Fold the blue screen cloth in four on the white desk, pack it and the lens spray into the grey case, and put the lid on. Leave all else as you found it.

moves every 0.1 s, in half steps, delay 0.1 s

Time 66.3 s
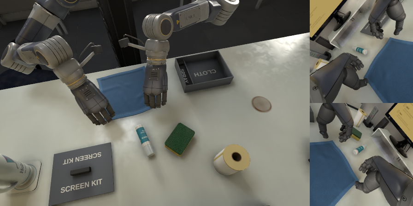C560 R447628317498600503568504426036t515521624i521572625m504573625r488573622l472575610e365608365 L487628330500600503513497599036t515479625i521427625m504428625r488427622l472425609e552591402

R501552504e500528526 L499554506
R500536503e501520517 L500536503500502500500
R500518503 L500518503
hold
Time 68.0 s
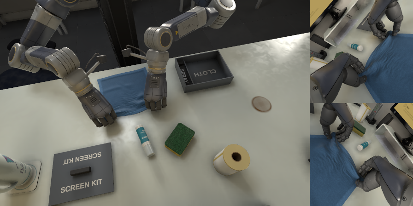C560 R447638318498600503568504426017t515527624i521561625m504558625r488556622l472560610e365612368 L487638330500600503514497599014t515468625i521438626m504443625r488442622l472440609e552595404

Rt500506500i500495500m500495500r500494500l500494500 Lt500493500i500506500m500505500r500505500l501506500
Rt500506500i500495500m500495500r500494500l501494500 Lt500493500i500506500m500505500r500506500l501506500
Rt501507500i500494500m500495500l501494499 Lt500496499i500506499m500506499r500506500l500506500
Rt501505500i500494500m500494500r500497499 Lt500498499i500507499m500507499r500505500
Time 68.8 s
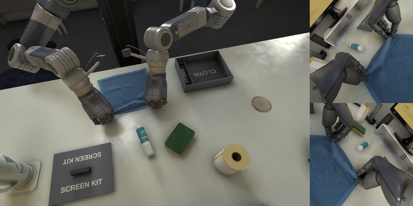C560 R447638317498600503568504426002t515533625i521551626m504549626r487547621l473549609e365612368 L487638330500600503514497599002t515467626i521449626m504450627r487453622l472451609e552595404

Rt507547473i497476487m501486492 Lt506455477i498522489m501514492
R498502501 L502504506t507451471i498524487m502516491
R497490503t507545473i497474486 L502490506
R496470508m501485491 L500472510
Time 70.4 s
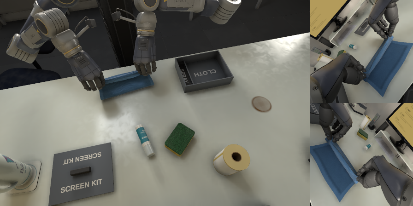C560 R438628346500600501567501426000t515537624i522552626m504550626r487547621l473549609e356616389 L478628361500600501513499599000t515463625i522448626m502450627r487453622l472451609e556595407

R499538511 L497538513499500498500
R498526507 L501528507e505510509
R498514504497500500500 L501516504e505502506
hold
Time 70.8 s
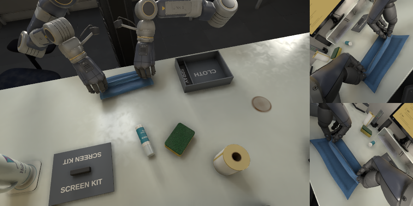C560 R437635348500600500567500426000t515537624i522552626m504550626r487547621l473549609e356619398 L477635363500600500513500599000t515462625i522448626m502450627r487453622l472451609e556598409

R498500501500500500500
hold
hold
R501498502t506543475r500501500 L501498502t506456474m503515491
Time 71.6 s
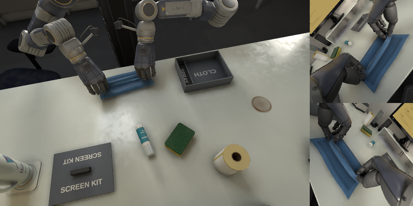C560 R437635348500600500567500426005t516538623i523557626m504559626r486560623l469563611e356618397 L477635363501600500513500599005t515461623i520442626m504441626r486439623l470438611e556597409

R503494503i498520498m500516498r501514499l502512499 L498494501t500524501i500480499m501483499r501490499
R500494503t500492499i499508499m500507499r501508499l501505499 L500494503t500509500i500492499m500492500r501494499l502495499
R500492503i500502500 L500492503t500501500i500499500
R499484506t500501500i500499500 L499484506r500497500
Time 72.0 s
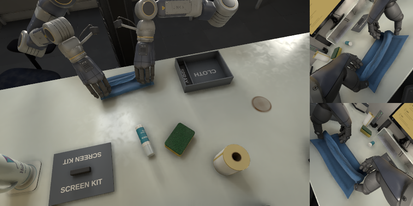C560 R437634348500600500567500426052t515514624i521580625m504580625r488579622l472581610e356618396 L477634363501600500513500599052t515487624i521420625m504420625r487422622l472419610e556597409

R498474510 L499474511498502501500
R490456510500504500500 L499460514498514501500
R481440508500512500500m500499500 L500454516496530501500
R461432493500526500500 L503470510494544502500e538484534
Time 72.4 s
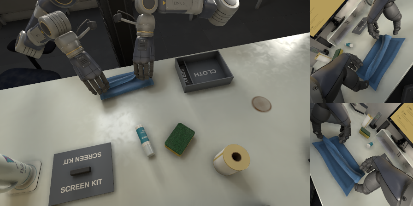C560 R436626349500600500566500425050t515514624i521579625m504580625r488580622l472582609e355615391 L477627365500600499521501598051t515486624i521420625m504420625r487420622l473418609e558594410

R441432476500540500500 L507490505494554502500e542494548
R431442466500550500500 L508500501495558504500e539502554
R428456463500554500500 L510502500494558505500
R425474463501554502500 L510500500494558505500
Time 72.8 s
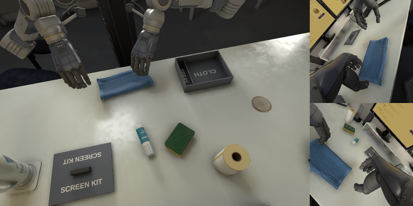C560 R423613344501600500539499408050t515514624i521579625m504579625r488580622l472582609e351607386 L478625365497600496558505582051t515486624i521420625m504420625r487420622l473418609e566593420

R425488463501554502500e483480511 L510500500495558507500
R425498463498554501500e487488519 L510502500495558507500
R430504465498550501500e493494516 L508502501495558507500
R443506472500542500500 L507500502497548505500
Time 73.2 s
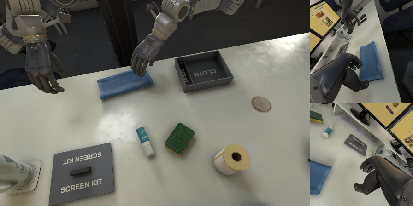C560 R406611335501600500499500400050t515514625i521579625m504579625r488580622l472582609e348604390 L480625365490599495586511549051t515486624i521420625m504420625r487420622l473418609e568595424

R458504480501530502500 L504500502498534504500
R478502489500516503500 L501500502498518501500
hold
hold
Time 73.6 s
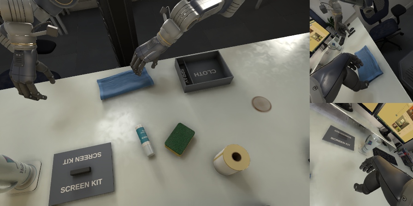C560 R399612331500600500480500402050t515514624i521579625m504579625r488580622l472582609e348604390 L480625364487599496594514530051t515486624i521420625m504420625r487420622l473418609e567597423

hold
R500498503
L501502502
L500510503
L501522504
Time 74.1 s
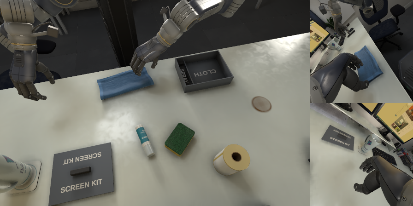C560 R399612331500600500480500402050t515514625i521579625m504579625r488580622l472582609e348604390 L480626364487599496594514530051t515486624i521420625m504420625r487420622l473418609e567597424

L501534504500496500500
L499542506
L499538506
L501530504e499510508
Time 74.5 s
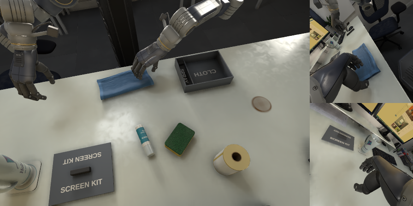C560 R399612331500600500480500402050t515514624i521579625m504579625r488580622l472582609e348604390 L480634365487599496594514532051t515486624i521420625m504420625r487420622l473418609e566602426

L501520502
L500512500500498500500
L500506503
hold
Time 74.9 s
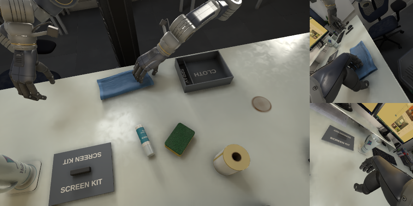C560 R399612331500600500480500402050t515514625i521579625m504579625r488580622l472582609e348604390 L480637365487599496594514533051t515486624i521420625m504420625r487420622l473418609e566602427

hold
Lt500496500i500504500m500505500r500504500l500503500
Lt500495500i500505500r500505500
Li500505500m500505500r500505500l500504500
Lt500495500i500505500m500505500r500505500l500504500
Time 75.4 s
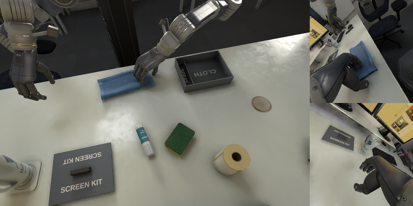C560 R399612331500600500480500402050t515514624i521579625m504579625r488580622l472582609e348604390 L480637365487599496594513533045t515484624i521424625m504424626r487424622l473421609e566602427

Li500505500m500505500r500505500
Lt500496500i500505500m500506500r500505500l500504500
Lt500496500i500505500m500506500r500505500l500504500
Lt500495500i500505500m500506500r500505500l500504500
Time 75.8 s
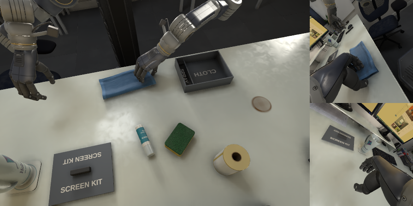C560 R399612331500600500480500402050t515514625i521579625m504579625r488580622l472582609e348604390 L480637365487599496594513533036t515481624i521430625m504431626r487430622l473426609e566602427

Lt500495500i500505500m500506500r500506500l500504500
Lt500495500i500505500m500506500r500506500l500505500
Lt500495500i500505500m500506500r500506500l500505500
Lt500495500i500505500m500506500r500506500l500505500
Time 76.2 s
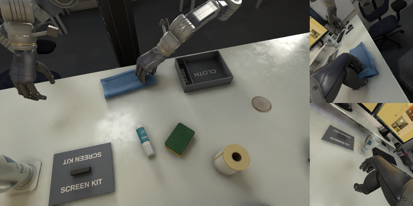C560 R399612331500600500480500402050t515514625i521579625m504579625r488580622l472582609e348604390 L480637365487599496594514532024t515477624i521437625m504438626r487438622l473432609e566603427

Lt500495500i500505500m500506500r500506500l500506500
L501502502t500494500i500505500m500506500r500506500l500506500
Lt500494500i500505500m500506500r500506500l500506500
Lt500494500i500506500m500506500r500506500l500506500
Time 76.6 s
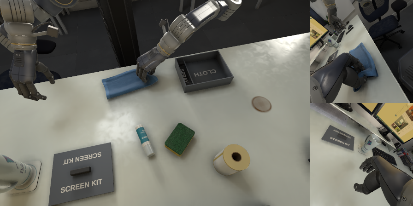C560 R399612331500600500480500402050t515514625i521579625m504579625r488580622l472582609e348604390 L480637365487599496594514532012t515470625i521443626m504445626r487445622l472439610e566603427

Lt500494500i500506500m500506500r500506499l500506500
Lt500493499i500506499m500506499r500505499l500506500
Lt500491499i500507498m500501499l500506500
Lt501487497i500507498m500505498l500505500
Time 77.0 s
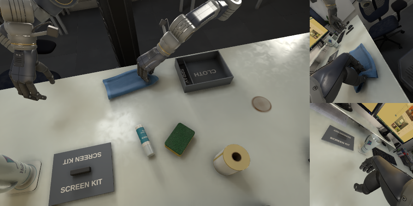C560 R399612331500600500480500402050t515514625i521579625m504579625r488580622l472582609e348604390 L480637365486599496594514532005t515468625i521448626m504449626r487452621l472447610e566603427

Lt503470488i498515494m501510495
Lt506456476i497524488m501515492
L501502502t507453472i498527486m502516491
L498488501500500497500
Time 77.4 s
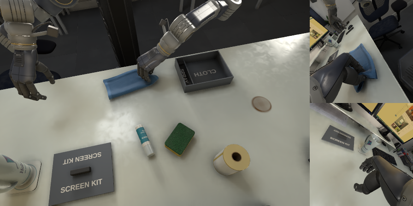C560 R399612331500600500480500402050t515514625i521579625m504579625r488580622l472582609e348604390 L480637365487599496594514532001t514465625i520449626m505449626r487453621l472451610e566603427

L493470501t507454473
L482448497500500497500
L471434493502500496500
L460434489502500493500e484444436
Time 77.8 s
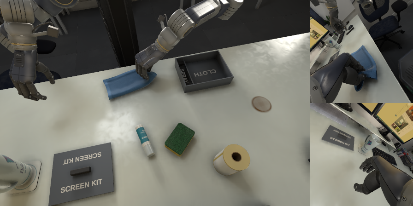C560 R399612331500600500480500402050t515514625i521579625m504579625r488580622l472582609e348604390 L478629364489599496594512533000t515464624i521448626m503450626r487453621l472451610e565597420

L450442484502500493500e477444434
L439458480502500496500e463454432
L431476479502500496500
L431498479501500494500
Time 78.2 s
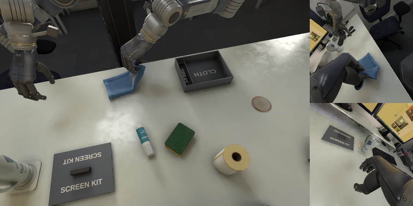C560 R399612331500600500480500402050t515514625i521579625m504579625r488580622l472582609e348604390 L466618360493600498594507533000t515464624i521448626m503450626r487453621l472451610e557586405

L434518479501500494500
L444536482501500494500
L456546487e461508475
L471550493500500497500
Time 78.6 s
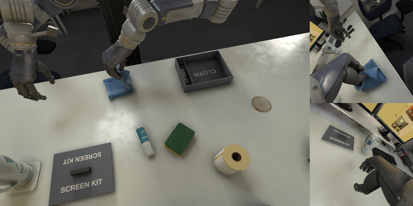C560 R398612331500600500480500402050t515514624i521579625m504579625r488580622l472582609e348604390 L452624355498600500595502532000t515464624i521448626m503450626r487453621l472451610e546586396

L483548498500500497500
L492540499500500497500
L496528501
L498514501
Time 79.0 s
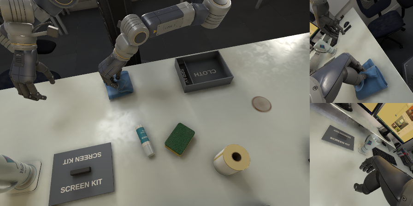C560 R399612331500600500480500402050t515514625i521579625m504579625r488580622l472582609e348604390 L449633354500600500595500532000t515464624i521448626m503450626r487453621l472451610e543590395

hold
hold
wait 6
L503498503t506460478i498523489m502511494r500497501l499497500
L503496503t502483493i500502498m501493499r499486502l497486502
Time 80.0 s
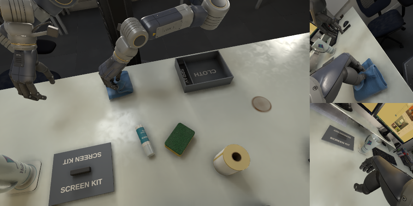C560 R399612331500600500480500402050t515514625i521579625m504579625r488580622l472582609e348604390 L448634354500600500595500532000t515464624i521448626m502450626r487452621l472450610e543590395

L501496502t501515500i500477500m500474501r499471502l499470501
L501494502t500528500i500473500m502469500r498467500l501472500
Lt500534501i499476499m502476499r501479498l503479498
L500494503t500520500i500485499m502488499r502490498l502489498
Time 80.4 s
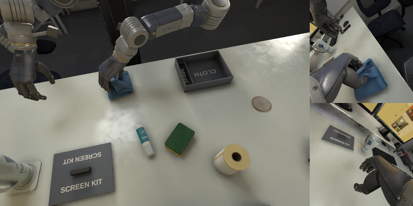C560 R399612331500600500480500402050t515514625i521579625m504579625r488580622l472582609e348604390 L449633354500600500595500532051t515487625i521422626m503420626r486419622l471418611e543589395

L501494502t500505500i500493499
L498490501i500498500
L494472499t500497500r500499500
L492454499e493472488
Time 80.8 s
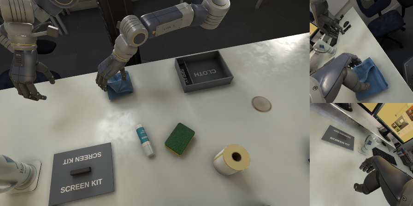C560 R399612331500600500480500402050t515514624i521579625m504579625r488580622l472582609e348604390 L448630354500600500595500532061t515492624i521416626m504416625r488416621l472413609e542588394

L509448505t500499500e507468496
L529450513
L525470511
L509490505
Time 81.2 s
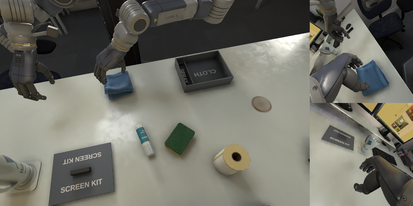C560 R399612331500600500480500402050t515514624i521579625m504579625r488580622l472582609e348604390 L451621355500600500595500532060t515491624i521416626m504416625r488415622l472413609e545583395

hold
hold
L495510497
L491524489
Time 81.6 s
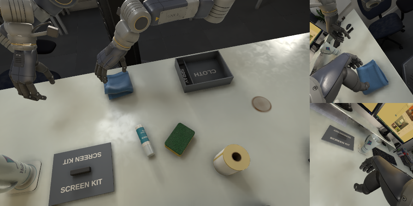C560 R399612331500600500480500402050t515514625i521579625m504579625r488580622l472582609e348604390 L451622355500600500595500532060t515491624i521416626m504416625r488415622l472413609e545583395

L491542489
L495554494
L500552500e498520504
L500542503e498518504
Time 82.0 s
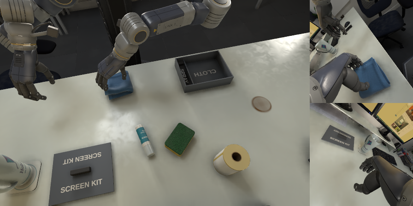C560 R399612331500600500480500402050t515514625i521579625m504579625r488580622l472582609e348604390 L450632353500600500595500532060t515491624i521416626m504416625r488415622l472413609e543588395

L501530502e498516504
L501520502
L503512503
hold
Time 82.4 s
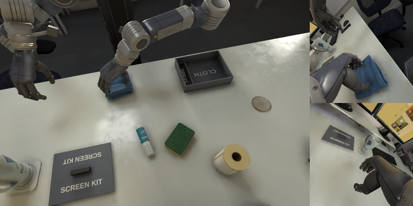C560 R399612331500600500480500402050t515514625i521579625m504579625r488580622l472582609e348604390 L449636353499600500595501532060t515491624i521416626m504416625r488415622l472413609e543591396

hold
Li501499499
Lt500496500i500503500m500504500r500504500l500504500
Lt500495500i500505500m500505500r500505500l500505500
Li500505500r500505500l500504500
Lt500495500i500505500m500505500r500505500l500504500
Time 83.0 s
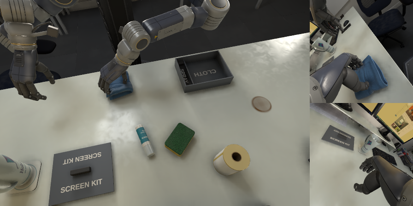C560 R399612331500600500480500402050t515514625i521579625m504579625r488580622l472582609e348604390 L449636353499600500595501532054t515489624i521420625m504420625r488420622l472418609e543591396

Li500505500m500505500r500505500l500504500
Lt500495500i500505500r500505500l500504500
Li500505500m500504500r500505500l500504500
Lt500495500i500505500m500504500r500505500l500504500
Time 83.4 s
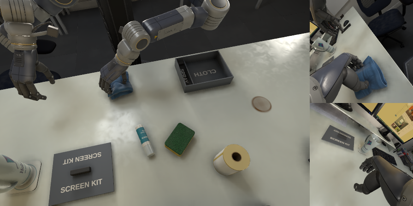C560 R399612331500600500480500402050t515514625i521579625m504579625r488580622l472582609e348604390 L449636353499600500595501532046t515486624i521425625m504425625r488425622l472423609e543591396

Lt500495500i500505500m500504501r500505500l500504500
Lt501495500i500505500m500504501r500505500l500505500
Lt501495500i500505500m500504501r500505500l500505500
Lt501495500i500505500m500505500r500505500l500505500
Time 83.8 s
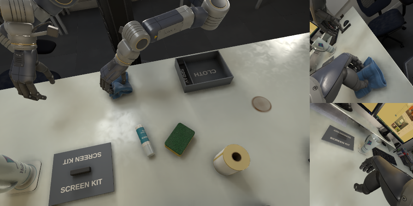C560 R399612331500600500480500402050t515514625i521579625m504579625r488580622l472582609e348604390 L449636353499600500595501532037t515483624i521430625m504430625r488431622l472429609e543591396

Lt500494500i500505500m500505500r500505500l501506500
Lt500494500i500505500m500505500r500505500l501506500
Lt500494500i500505500m500504500r500505500l500506500
Lt500494500i500505500m500504501r500505500l500505500
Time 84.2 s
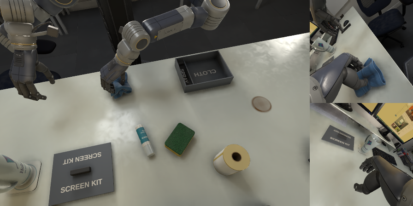C560 R399612331500600500480500402050t515514624i521579625m504579625r488580622l472582609e348604390 L449636353499600500595501532028t515478625i521436626m504436625r488437622l473436609e543590396

Lt500493500i500505500m500504501r500505500l500505500
Lt500492500i500506500m500505500r500506500l500506500
Lt500497500i500507500m500506500r500506500l500506500
Lt500498499i500507499m500506500r500506499l500506500
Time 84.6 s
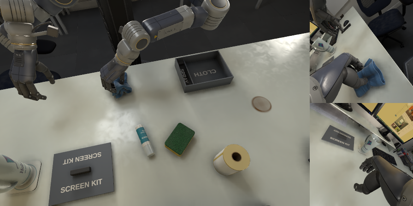C560 R399612331500600500480500402050t515514625i521579625m504579625r488580622l472582609e348604390 L449636353499600500595501532022t515477626i521440626m504441626r487443622l472444610e543590396

Li500509499m500506500r500506499l500506500
Li500508499m500506499r500506499l500506500
Li500508498m500506499r500505500
Li500502499m500506500r500505500
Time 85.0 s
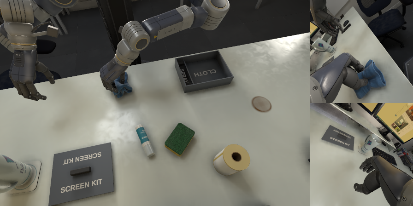C560 R398612331500600500480500402050t515514625i521579625m504579625r488580622l472582609e348604390 L449636353499600500595501532019t514480625i521447626m504446626r487449622l472451610e543590396

hold
Lt501483497i500507498m500503498
Lt503466491i499517494m501507496
Lt505452480i498525488m501511493
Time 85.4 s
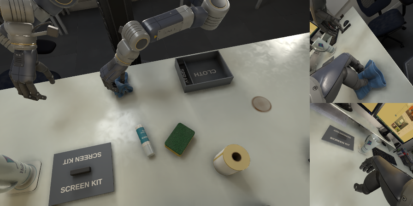C560 R399612331500600500480500402050t515514624i521579625m504579625r488580622l472582609e348604390 L449636353499600500595501532014t515478625i523449626m504449625r487452622l472451610e543590396

L503506503t506449476i495525487m501513493
L503496503t506450475i495525486m500514493
L501480502i496526485
L501456502t507451475i496528485m502515493
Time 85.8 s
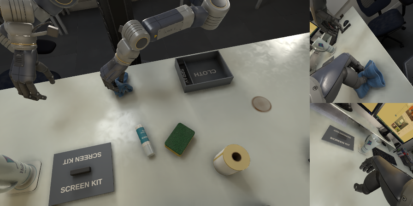C560 R399612331500600500480500402050t515514625i521579625m504579625r488580622l472582609e348604390 L450634353500600500595500532010t515474624i521449626m506449625r487452622l472451610e543590395

L505438503t506451475
L522430508500502500500t506450475m500516492e516462500
L542430510m501517492
L570442513500504500500
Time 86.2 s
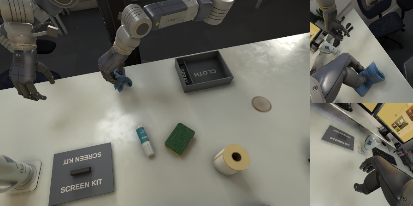C560 R398612331500600500480500402050t515514625i521579625m504579625r488580622l472582609e348604390 L454620353500600500595500532009t515474625i522450626m503450626r487452622l472451610e547583396

L592456518t507449474
L603466519502504499500m502516491e566496555
L606474519502504499500e561496559
L609480519502504499500e552504561
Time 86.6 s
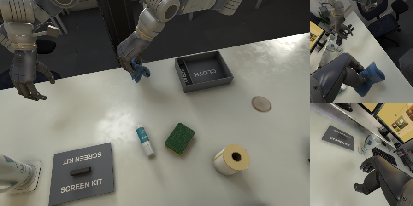C560 R399612331500600500480500402050t515514625i521579625m504579625r488580622l472582609e348604390 L476612357500600500596500529009t515473625i522449626m503450627r487452622l472451610e560582407

L609484519502504499500e549506563
L609488519500504500500e542510564
L611492518500504500500e536510563
L611496518502504499500e531508560
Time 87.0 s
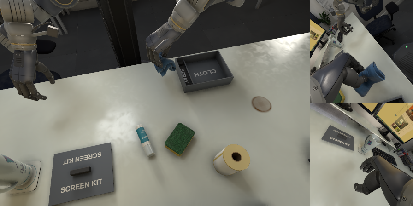C560 R399612331500600500480500402050t515514624i521579625m504579625r488580622l472582609e348604390 L500609361499600499597501526009t515473625i522449626m503450627r487452622l472451610e570584422

L610500521502504499500e526506557
L609504519502504499500e520508553
L609510519500504497500e515508547
L609516519500504497500e513508544
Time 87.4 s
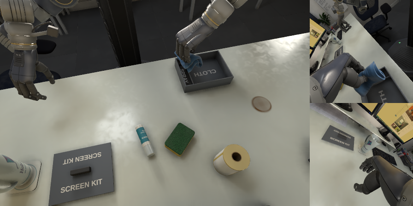C560 R399612331500600500480500402050t515514624i521579625m504579625r488580622l472582609e348604390 L524610365500600500597500523009t516473625i522449626m503450627r487452622l472451610e575586434

L603518519500504500500e510504538
L582516515500504500500
L559512511
L531506506
